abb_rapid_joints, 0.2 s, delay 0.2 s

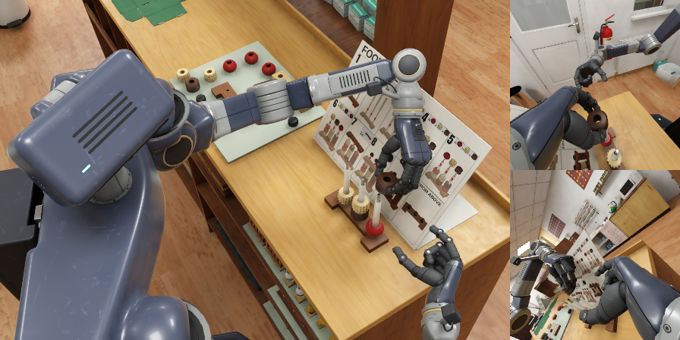R joints 28 35 -51 65 116 -58 -1, 534 29 1022, -36 93 0, 93 36 0, 50, tips 15 3 124, 15 91 125, 6 44 75, -10 40 66, -21 39 60. L joints 33 69 -52 56 98 -104 -39, 513 168 1047, -47 -17 -87, -33 94 0, 35, tips 15 -21 124, 24 -71 125, 6 -71 125, -10 -43 56, -22 -42 51. Torso joints 630. Base. Camera 231 -490 1972, 1 63 -78, 99 -14 -10
T_ROB_R: MoveAbsJ [28.2,34.7,-50.7,65.4,116.4,-57.7,-1.0], vmax, fine, tool0;
T_ROB_R: g_MoveTo 49.7;
T_ROB_R: Set_thumb [15.3,2.6,124.3];
T_ROB_R: Set_index [15.5,90.9,125.2];
T_ROB_R: Set_middle [6.1,43.5,74.7];
T_ROB_R: Set_ring [-9.7,40.1,66.4];
T_ROB_R: Set_little [-21.3,39.0,60.1];
T_ROB_L: MoveAbsJ [33.3,68.7,-52.3,55.6,97.5,-103.8,-38.5], vmax, fine, tool0;
T_ROB_L: g_MoveTo 35.0;
T_ROB_L: Set_thumb [15.5,-21.1,124.3];
T_ROB_L: Set_index [23.5,-71.0,125.1];
T_ROB_L: Set_middle [5.6,-71.2,125.4];
T_ROB_L: Set_ring [-10.5,-43.3,55.6];
T_ROB_L: Set_little [-22.0,-41.8,50.9];
Set_torso [629.9];
Set_base [0.0,0.0,0.0];

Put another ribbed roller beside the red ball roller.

T_ROB_R: MoveAbsJ [28.1,34.7,-50.7,65.2,116.5,-57.7,-1.2], vmax, fine, tool0;
T_ROB_R: Set_middle [6.1,43.2,74.7];
T_ROB_R: Set_ring [-9.7,40.1,66.6];
T_ROB_R: Set_little [-20.6,39.2,59.3];
T_ROB_L: MoveAbsJ [35.5,63.8,-55.3,59.0,96.2,-100.7,-39.9], vmax, fine, tool0;
T_ROB_L: g_MoveTo 19.8;
T_ROB_L: Set_thumb [16.4,-37.4,121.1];
T_ROB_L: Set_index [23.3,-62.2,123.2];
T_ROB_L: Set_middle [6.4,-63.7,122.9];
T_ROB_L: Set_ring [-10.7,-43.6,55.3];
T_ROB_L: Set_little [-21.4,-41.3,51.4];
Set_base [0.0,-0.1,0.0];
